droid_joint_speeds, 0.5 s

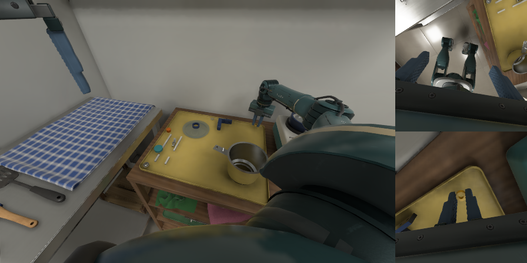R joints 49 68 -49 47 -101 82 -134, 415 -657 820, 0 1 -100, -95 -32 -1, 17. L joints 141 18 -100 91 138 -97 71, 351 33 1225, 0 0 -100, 0 -100 0, 110. Torso joints 375. Base. Head -35 42. Camera 98 -48 1310, 61 -43 -67, -57 -82 0

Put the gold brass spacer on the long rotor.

[0.26, 0.39, 0.11, 0.44, 0.03, 0.50, 0.02, 0.92, 0.00, 0.00, 0.00, 0.00, 0.00, 0.00, 0.00, 0.00, 0.000, 0.000, 0.000, 0.000, 0.00, 0.00]
